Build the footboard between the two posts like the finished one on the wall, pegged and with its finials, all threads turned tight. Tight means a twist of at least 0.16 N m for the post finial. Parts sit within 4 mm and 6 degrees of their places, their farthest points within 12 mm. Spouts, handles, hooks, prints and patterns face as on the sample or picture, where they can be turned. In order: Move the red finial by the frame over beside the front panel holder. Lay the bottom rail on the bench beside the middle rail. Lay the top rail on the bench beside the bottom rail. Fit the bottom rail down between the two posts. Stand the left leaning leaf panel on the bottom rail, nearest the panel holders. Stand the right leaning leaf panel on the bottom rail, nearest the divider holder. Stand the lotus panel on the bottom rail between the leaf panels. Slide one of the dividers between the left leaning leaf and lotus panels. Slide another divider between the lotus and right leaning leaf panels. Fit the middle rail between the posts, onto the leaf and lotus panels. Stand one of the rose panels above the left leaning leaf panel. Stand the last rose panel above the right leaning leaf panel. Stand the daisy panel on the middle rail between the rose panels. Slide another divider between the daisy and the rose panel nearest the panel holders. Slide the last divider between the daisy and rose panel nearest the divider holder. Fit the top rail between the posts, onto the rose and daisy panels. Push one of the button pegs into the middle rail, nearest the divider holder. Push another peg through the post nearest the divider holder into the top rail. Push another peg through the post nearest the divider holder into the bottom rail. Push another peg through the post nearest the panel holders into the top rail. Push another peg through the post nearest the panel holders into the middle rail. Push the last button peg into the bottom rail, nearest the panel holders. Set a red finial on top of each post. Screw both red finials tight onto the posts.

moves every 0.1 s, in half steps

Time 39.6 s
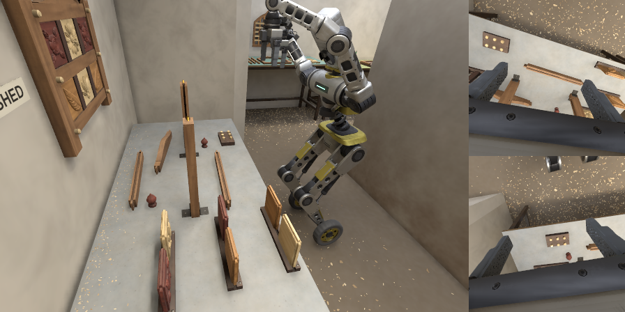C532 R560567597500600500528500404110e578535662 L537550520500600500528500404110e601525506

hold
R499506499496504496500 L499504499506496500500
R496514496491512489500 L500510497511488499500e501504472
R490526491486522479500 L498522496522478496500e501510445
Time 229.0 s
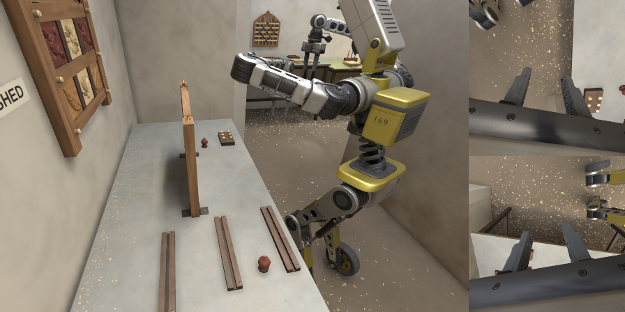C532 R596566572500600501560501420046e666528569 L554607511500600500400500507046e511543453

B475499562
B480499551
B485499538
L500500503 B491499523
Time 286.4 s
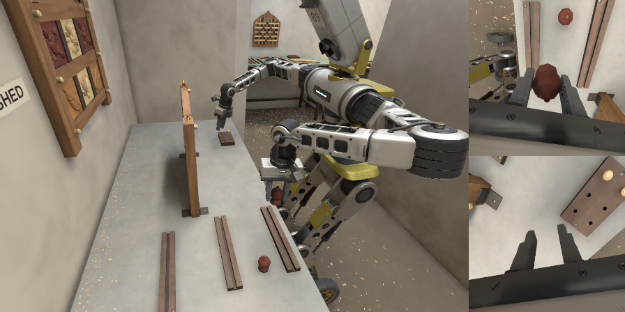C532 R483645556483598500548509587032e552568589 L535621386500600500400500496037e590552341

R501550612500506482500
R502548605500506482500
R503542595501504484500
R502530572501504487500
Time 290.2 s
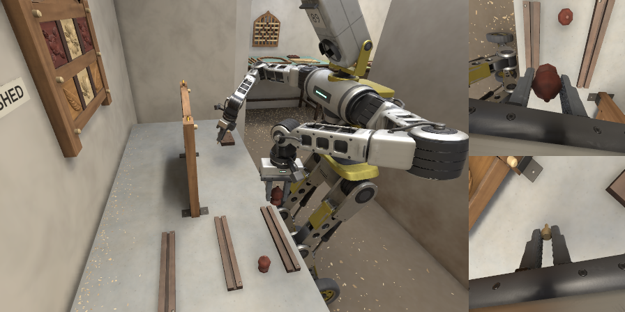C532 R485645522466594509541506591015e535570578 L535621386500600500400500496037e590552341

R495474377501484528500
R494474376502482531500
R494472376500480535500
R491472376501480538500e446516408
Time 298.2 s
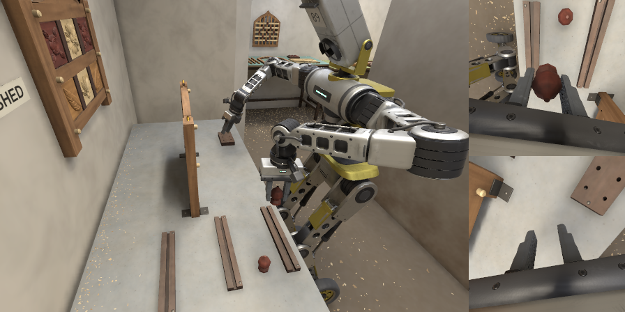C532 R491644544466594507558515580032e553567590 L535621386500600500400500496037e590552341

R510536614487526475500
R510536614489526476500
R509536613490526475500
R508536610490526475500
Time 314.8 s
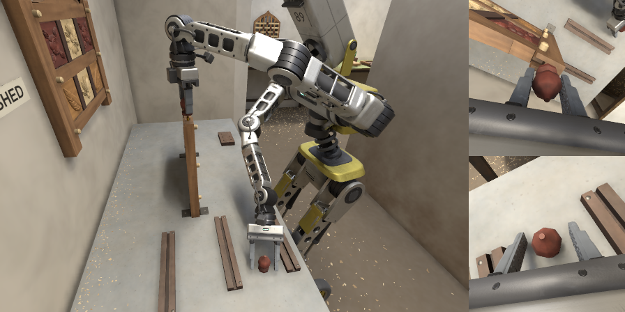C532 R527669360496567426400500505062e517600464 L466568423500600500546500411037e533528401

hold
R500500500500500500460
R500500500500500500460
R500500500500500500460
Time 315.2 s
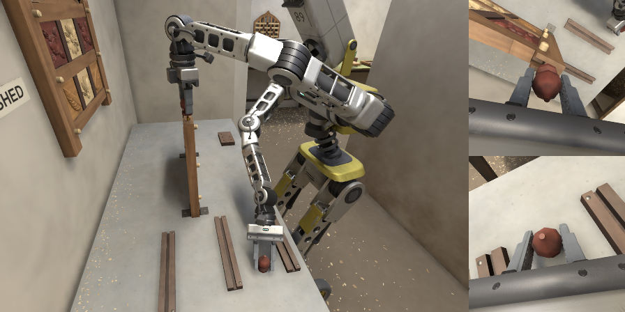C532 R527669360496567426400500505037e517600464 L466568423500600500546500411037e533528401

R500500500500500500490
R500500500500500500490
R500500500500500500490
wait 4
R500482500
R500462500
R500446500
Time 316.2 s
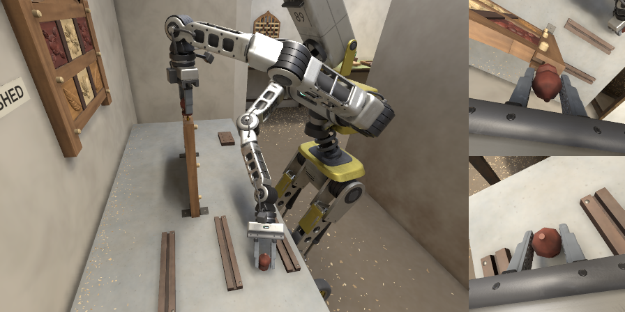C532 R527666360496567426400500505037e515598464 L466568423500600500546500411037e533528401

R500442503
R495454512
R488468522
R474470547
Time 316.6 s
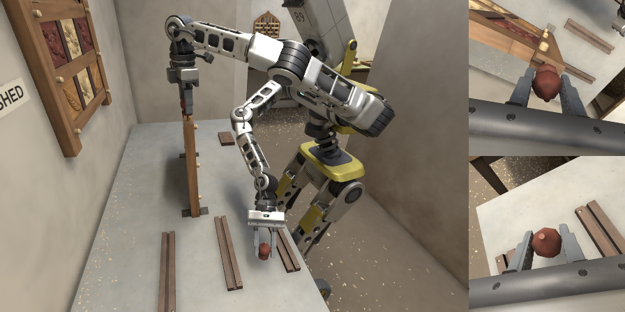C532 R526656362496567426400499505037e509592467 L466568423500600500546500411037e533528401

R465462568
R456454587500500497500
R451450596e434460594
R448448599e441454601
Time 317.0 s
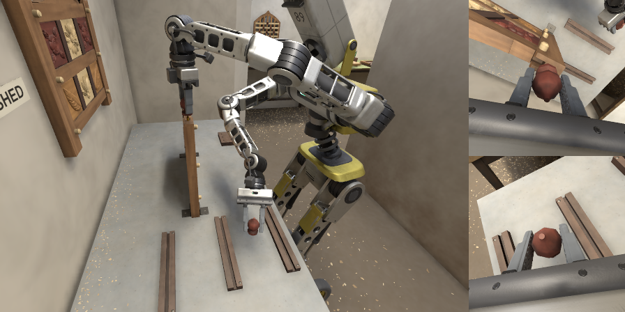C532 R517646380497567426400500505037e495585484 L466568423500600500546500411037e533528401

R450446600e453450600
R450446600e463442601
R450448600501498499500e473438605
R450448600501500499500e484432601
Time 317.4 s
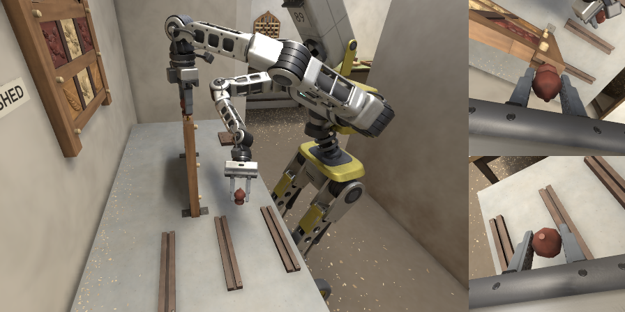C532 R507635401497567426400501504037e486574506 L466568423500600500546500411037e533528401

R450446600503502497500e494426599
R451444599504506498500e505418599
R451444599506508497500e516416598
R451442599506510497500e529414593
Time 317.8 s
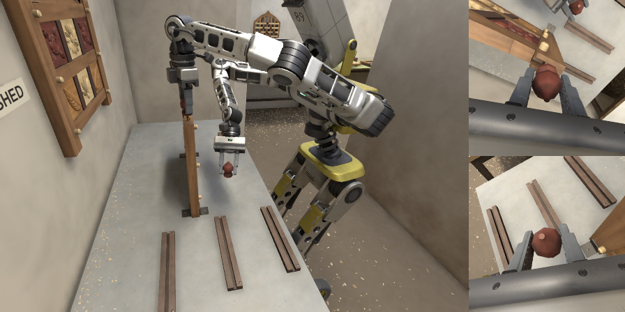C532 R496623422495569427400502508037e487557528 L466568423500600500546500411037e533528401

R453440600507514495500e541414589
R454436599508518497500e550428588
R454434596508522497500
R454432596511526497500e559482593
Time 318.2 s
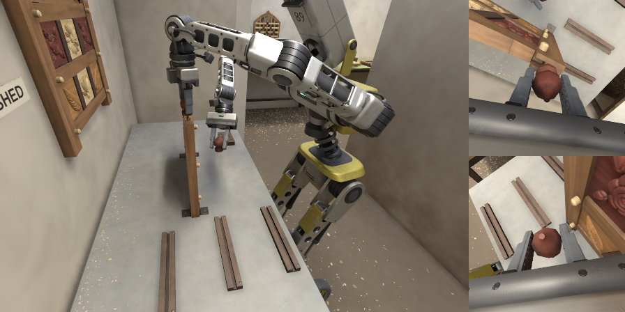C532 R488611441489572431402503519037e497543548 L466568423500600500546500411037e533528401

R457430596511532497500e560502589
R458426597511538497500e561502576
R457424596510542498500e558500564
R455424594508544500500e554504551
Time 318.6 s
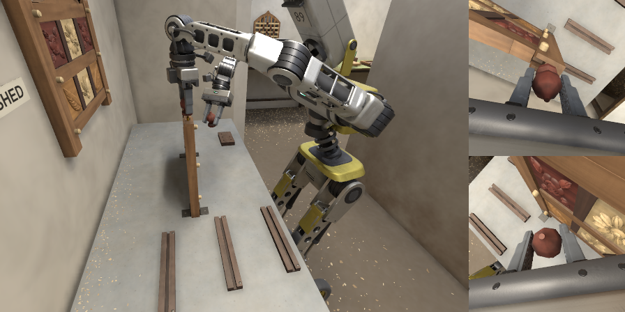C532 R479595461475577441410503543037e510543565 L466568423500600500546500411037e533528401

R453426597507546501500e549510544
R448428599504546501500e544512537
R446430599502546504500
R441436601500544506500
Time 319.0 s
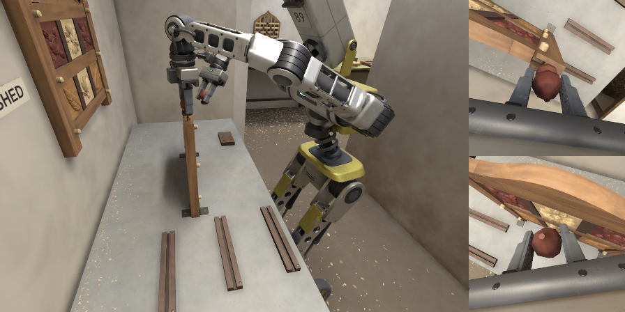C532 R468578484455578457431500572037e520546574 L466568423500600500546500411037e533528401

R439440601499542507500
R433444601498540509500
R429450603496538510500
R427458604496536510500
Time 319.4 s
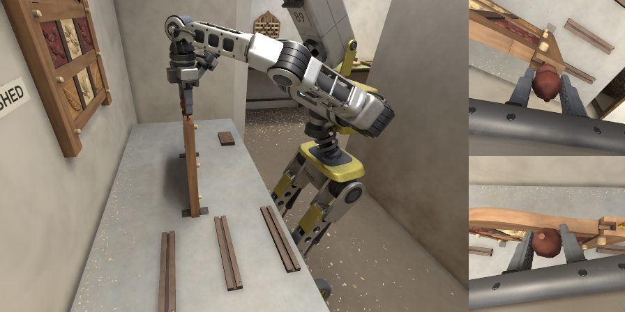C532 R454566505440574470454498589037e525552578 L466568423500600500546500411037e533528401

R427466601495534512500
R434484591495530512500
R446502575495526509500
R466518550497516506500
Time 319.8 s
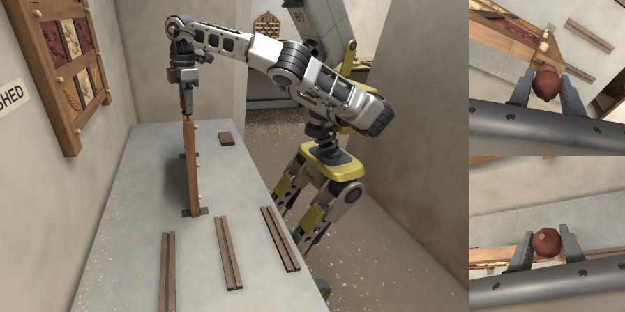C532 R440562525429568482475500597037e527556579 L466568423500600500546500411037e533528401

R483526525499508504500
R493520507
hold
hold
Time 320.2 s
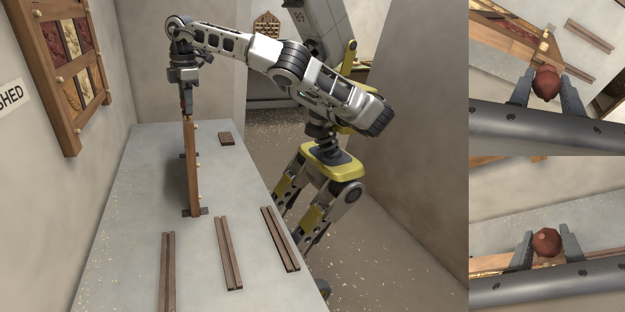C532 R438566528427567484479500598037e528558580 L466568423500600500546500411037e533528401

hold
hold
R503506500 L500506500500498500500
R504514498 L501514501
R503518500 L500518500
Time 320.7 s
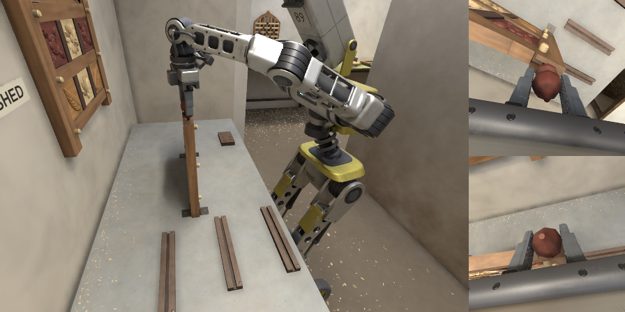C532 R439568528427567484479500598037e528559580 L466570423500600500546500411037e533528400

R501516501 L500516500
R500516500 L500514500
R500514500 L500512500
hold
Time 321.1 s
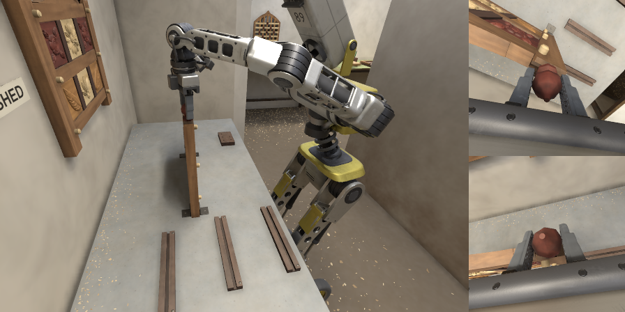C532 R439571528427567484479500598037e529561581 L466572423500600500546500411037e533529398

R500504497 L500502500500500500500
hold
hold
R500502497
R500502497500500500525
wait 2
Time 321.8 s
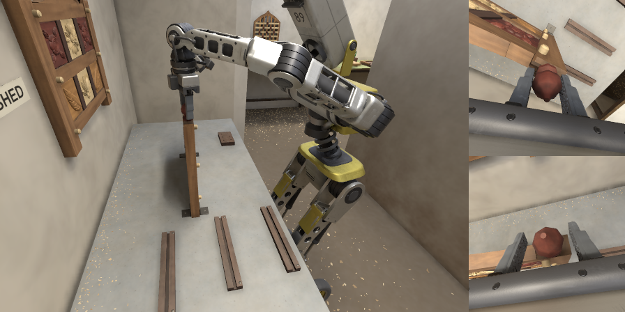C532 R439571528427567484479500598062e529561581 L466572423500600500546500411037e533529398

hold
R500500500501500499500
R501500501502500489500
R501502501505500477500
R504504501509500463500
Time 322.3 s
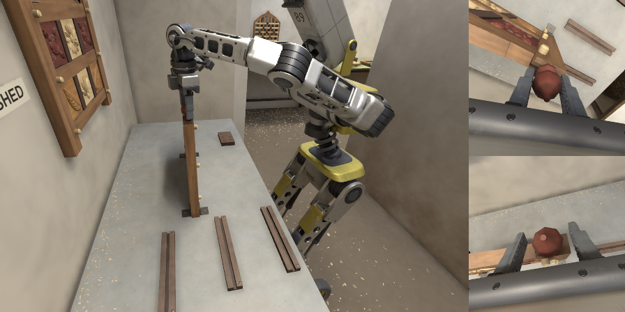C532 R439571528433573485479500598062e527558580 L466572423500600500546500411037e533529398

R509506502512500451500e457430464
R510506501513500444500e449424452
R510502504513500441500
R511504502513500441500
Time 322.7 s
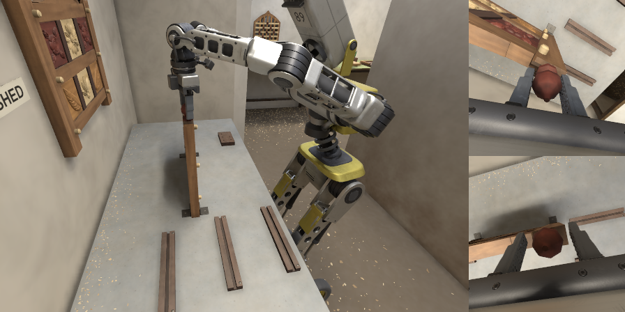C532 R441572529467594493479500598062e517543570 L466572423500600500546500411037e533529398

R511502502511500446500
R508500500511500458500
R504500501506500473460
R501500501504500487460
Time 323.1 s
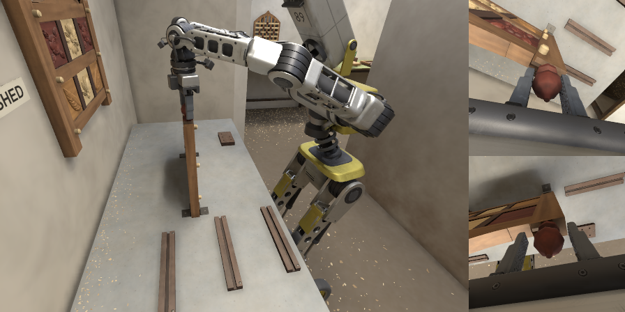C532 R443572529498600499478500598044e507536558 L466572423500600500546500411037e533529398

R501500501501500496460
R500500497500500500490
R500500497500500500490
R500502497500500500490
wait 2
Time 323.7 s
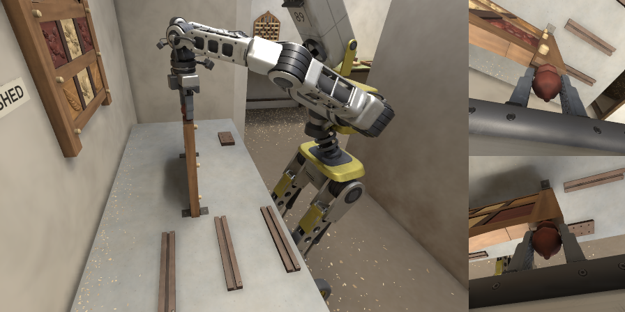C532 R443572529500600500478500598037e507536557 L466572423500600500546500411037e533529398

R499502499500528500500 L500502500500518500500
R500502497500558500500e504492498 L500502500500538500500
R500502497500586500500 L500502500500556500500
R500502497500608500500 L500502500500570500500e499502499
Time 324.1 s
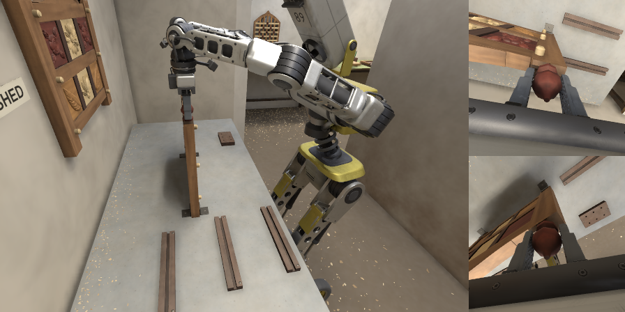C532 R443572529500600500525500597037e507535557 L466572423500600500517500402037e533530398

R500504497500618500500 L500502500500578500500
R500504497500620500500e503490497 L500502500500578500500
R500504497500620500500 L500502500500578500500
R500504497500620500500 L500502500500578500500
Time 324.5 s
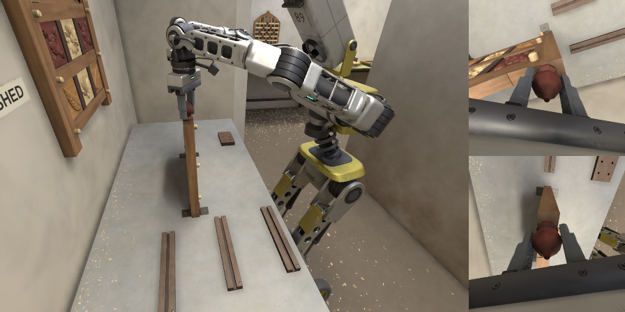C532 R443572529500600500590500543037e508534557 L466572423500600500461500408037e532531397

R500504497500620500500e501492499 L500502500499578499500e500504500
R500504497500622500500e497500500 L499502499500578500500
R500504497500622500500 L499502499500578500500
R498504496500620500500 L500502497500578500500
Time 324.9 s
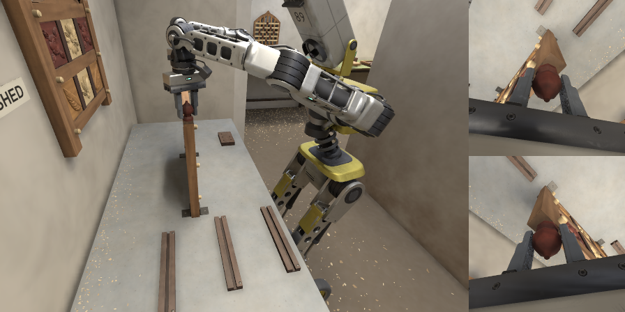C532 R443573529500600500590500457037e508533557 L466572423500600500417500444037e532532397

R498504496500620500500 L500502497500578500500
R498504496500620500500 L500502497500578500500e500500500
R497504497500620500500 L499502499500576500500
R497504497500620500500 L499502499499576501500
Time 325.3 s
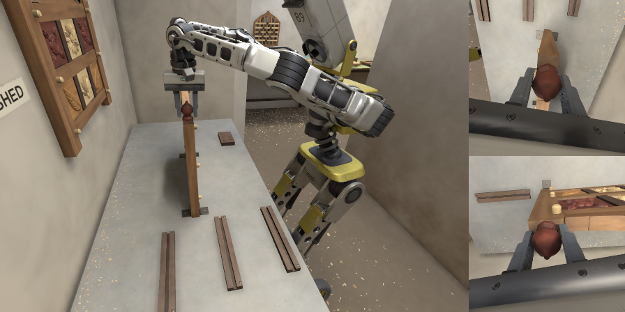C532 R443573529500600500525500403037e508533556 L466572423500600500400500498037e532533397

R497504497500622500500 L499502499499578501500
R497504497500622500500 L499502499499578501500
R497504497500620500500 L499502499500578500500
R497504497500620500500 L499502499500578500500e501498499
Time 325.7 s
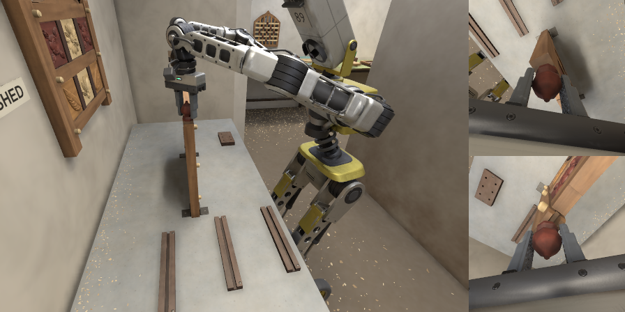C532 R443573529500600500442500419037e508533556 L466572423500600500415501553037e531534396

R497504497500622500500 L499502499500576500500
R499504499500622500500e499508504 L499502499500576500500
R499504499500620500500 L499502499500578500500
R499504499500620500500 L499502499500578500500
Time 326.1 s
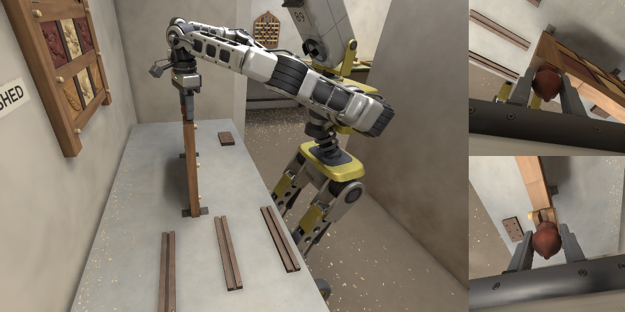C532 R443573529500600500400500493037e508533556 L466572423500600499457501590037e531534396

R499504499500620500500e504492498 L499502499500578500500
R499504499500616500500 L499502499500574500500
R499504499500598500500 L499502499500562500500
R499504499500574500500 L499502499500548500500
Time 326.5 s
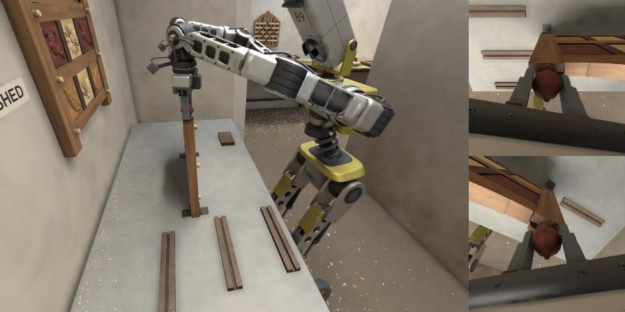C532 R443573529500600500424500564037e508532556 L466572423500600500506500600037e530536396

R499504499500542500500 L499502499500526500500
R499504499500516500500
hold
L499502499500500500500
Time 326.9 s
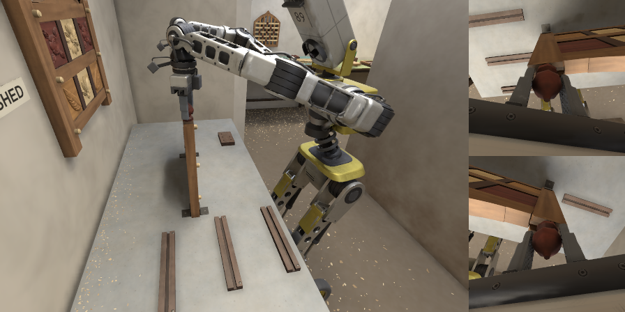C532 R443573529500600500432500574037e508532556 L466572423500600500513500599037e530536395

R500504500500500500515 L499502499500500500515
hold
hold
R500500500
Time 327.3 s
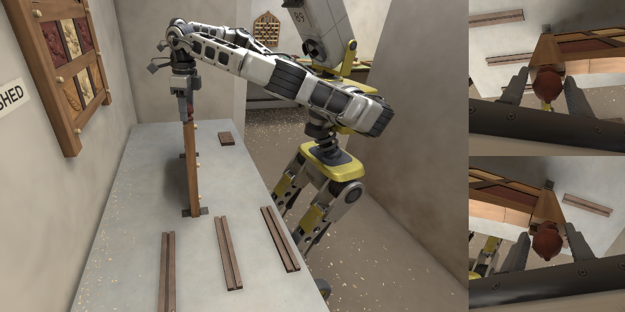C532 R443573529500600500432500574052e508532556 L466573422500600500513500599052e530536395

R500500500500496500500 L501500501500496500500
R500500500500474500500 L500500500500474500500e504492501
R500500500500446500500 L500500500500446500500
R500500500500414500500e500500500 L500498500500416500500
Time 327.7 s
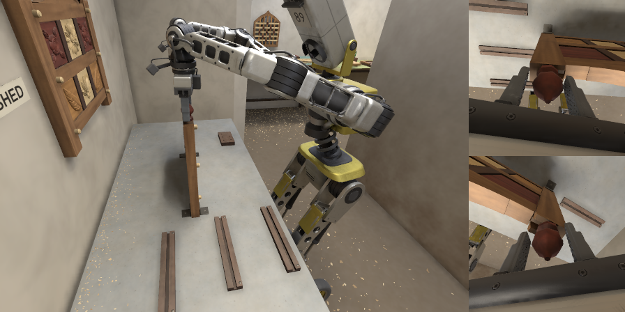C532 R443573529500600500415500552052e508533556 L466573422500600499486501599052e531535396

R500500500500394500500 L500500500500396500500
R500498500499384501500 L500500500500386500500
R500500500500382500500e497508503 L500500500500382500500e503492503
R499502501500382500500 L500500500500382500500
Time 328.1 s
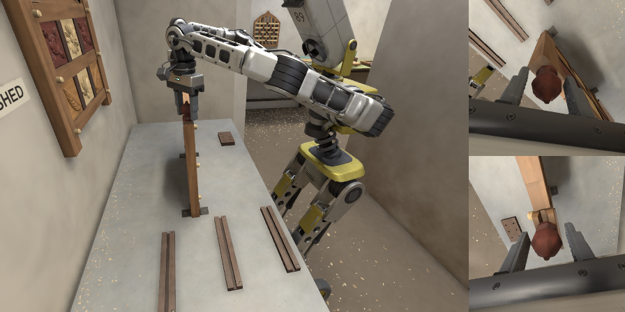C532 R443573529500600500402500481052e508534557 L466573422500600499423501564052e531534396

R499500499500382500500 L500500500500382500500
R500500500500382500500e499504501 L500500500500382500500e504492504
R500500500500380500500 L500500503500384500500
R500498500500380500500 L501498501500384500500
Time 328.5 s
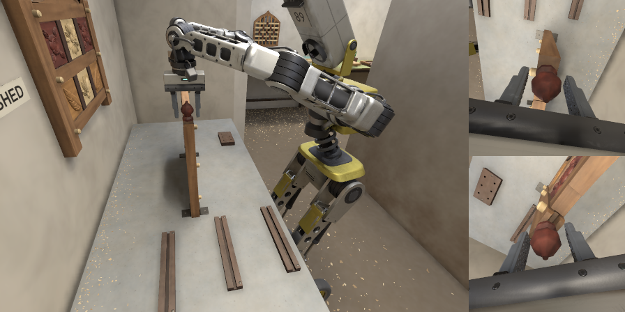C532 R443573529500600500452500412052e507535557 L466573423500600499401500483052e532532397

R500502500500382500500e499506501 L500500500500382500500e503492503
R500502500500382500500 L499500499500382500500
R500500500500382500500 L500500500500384500500
R500500500500382500500e499504499 L500500500500384500500e504490504
